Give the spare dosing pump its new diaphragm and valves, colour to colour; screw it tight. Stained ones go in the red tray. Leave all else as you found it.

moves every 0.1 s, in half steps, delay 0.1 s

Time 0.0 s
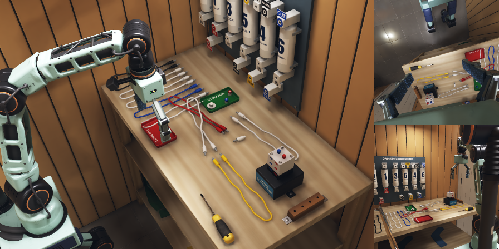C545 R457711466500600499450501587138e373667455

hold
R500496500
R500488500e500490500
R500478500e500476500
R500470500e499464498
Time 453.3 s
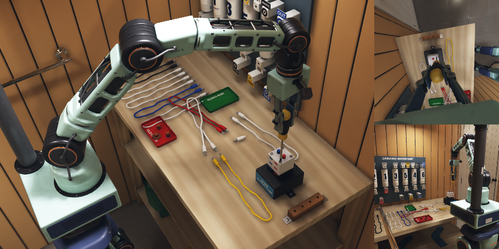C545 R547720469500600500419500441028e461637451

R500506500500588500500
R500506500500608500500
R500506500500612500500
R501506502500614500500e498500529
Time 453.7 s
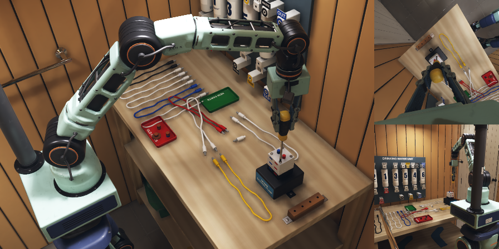C545 R547720468500600500400500509028e461636454

R501506502501614502500
R501506502500614500500
R501506502500612500500
R501506502500612500500
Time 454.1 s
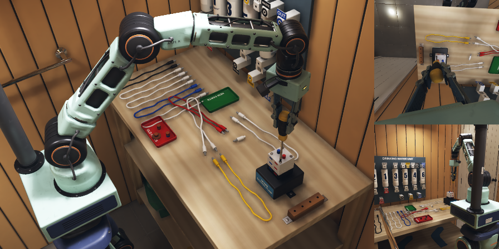C545 R547720468500600500432500574028e460636458

R503506501501612502500
R503506501501614502500
R501506502500612500500
R501506502500612500500
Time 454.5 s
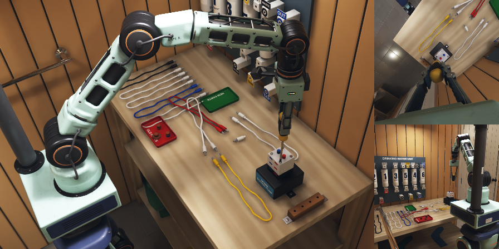C545 R547720468500600500519500598028e460637464

R501506502500614500500
R503506501500614500500
R501506502500612500500
R501506502500612500500
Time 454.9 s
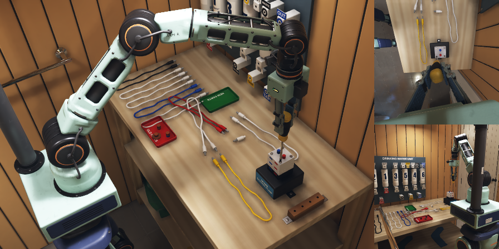C545 R547720468500600500586500551028e460638468

R501506502498612501500
R503506501498614501500
R503506501500614500500e502514530
R501506502500612500500
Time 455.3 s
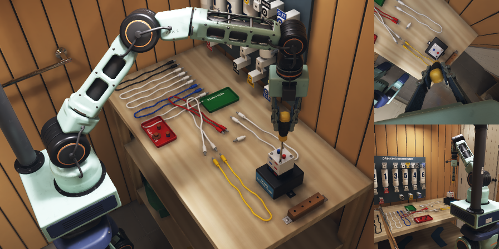C545 R547720468500600500598500480028e460640472

R501506502498604501500
R501506502498566501500
hold
R501506502500506500500
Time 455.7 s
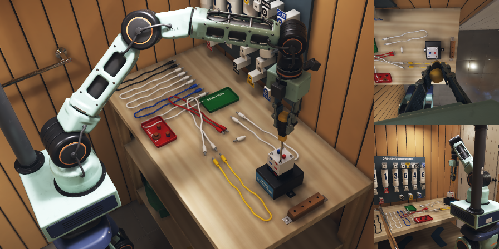C545 R547720468500600500570500429028e460642476

hold
hold
R500494500
R500484500500494500500
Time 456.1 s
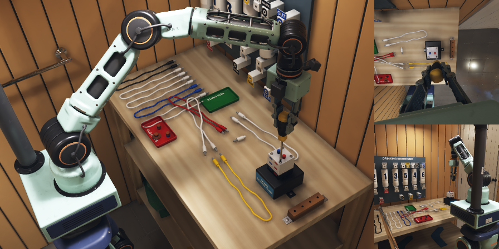C545 R547720468500600500569500428028e460642476

R500484500500454500500
R500494500500412500500
R503500501502392499500
R500498500502388499500
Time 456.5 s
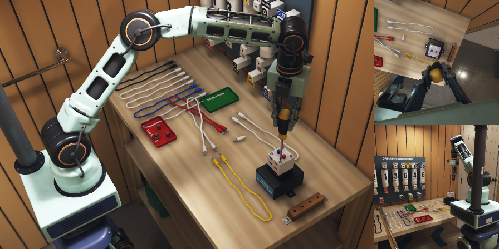C545 R547718469500600500597500475028e460640473

R498498501502392499500
R498498501499390498500
R502500499499388498500
R500500500500390500500
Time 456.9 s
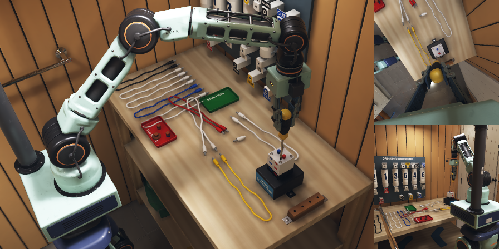C545 R547718469500600500583500555028e459638468

R500500500500392500500
R500500500500388500500
R499498498500388500500
R499498498500390500500
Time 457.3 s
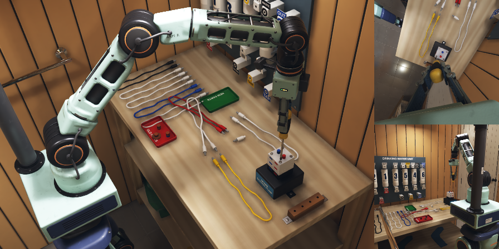C545 R547718468500600500515500599028e459637463

R500500500500390500500
R500500500500390500500
R500500500500390500500
R500500500502390499500e501498487
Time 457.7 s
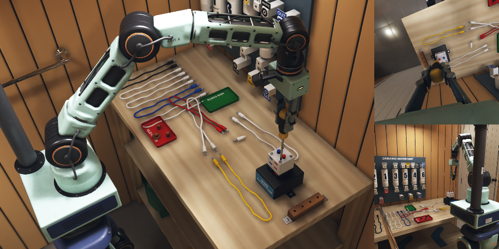C545 R547718468500600500437500577028e460636459

R500500500500390500500
R498500501500390500500
R498500501500390500500
R500500500500392500500
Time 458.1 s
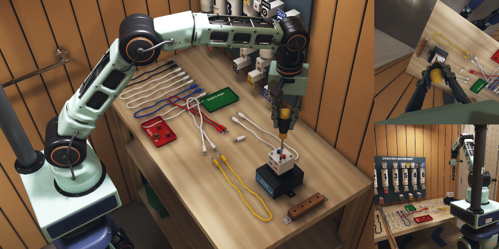C545 R547718469500600500400500505028e460636455

R500502500500388500500
R500504500500396500500
R500510500500438500500
R500516500500484500500
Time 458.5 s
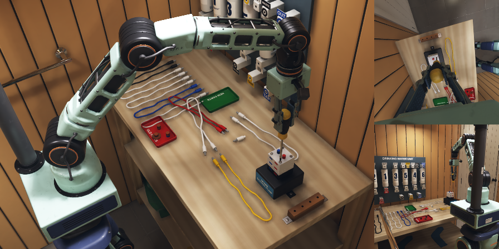C545 R547719468500600500420500441028e461637452

R500514500500542500500
R500508500500588500500
R500508500500608500500
R501508502500612500500
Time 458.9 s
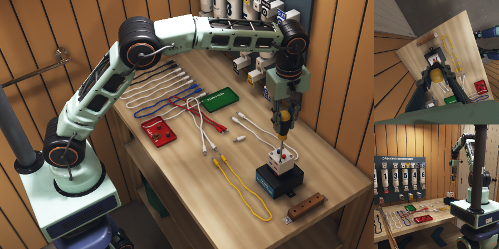C545 R547720468500600500401500489028e461636454

R501508502500612500500
R503508501501612502500
R503508501501614502500
R501508502500612500500
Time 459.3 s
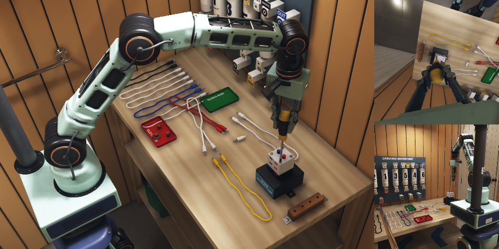C545 R547720468500600500419500558028e460637457

R501506502500612500500
R501506502500614500500
R503506501501612502500
R503506501500610500500
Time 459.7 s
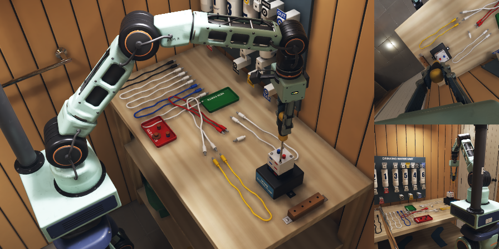C545 R547720468500600500500500600028e460637463

R501506502500612500500
R501506502500612500500
R501506502500612500500
R501506502500614500500e500508530
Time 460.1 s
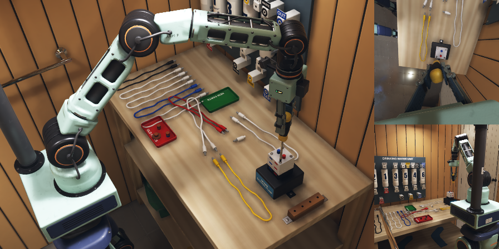C545 R547720468500600500574500568028e460638467

R501506502500612500500
R501506502500612500500
R503506501500614500500
R503506501501612502500
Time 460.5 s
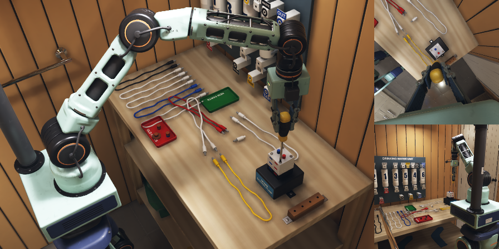C545 R547720468500600500600500501028e459640471

R501506502500612500500
R501506502498606501500
R502506504498564501500
R503506501500524500500
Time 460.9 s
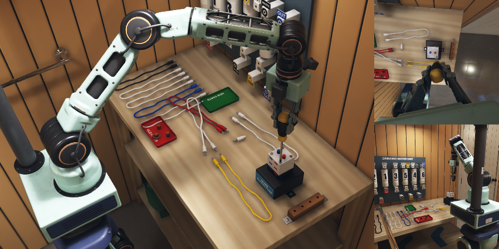C545 R547720468500600500571500429028e460642476

hold
hold
R501494502
R501484502500494500500
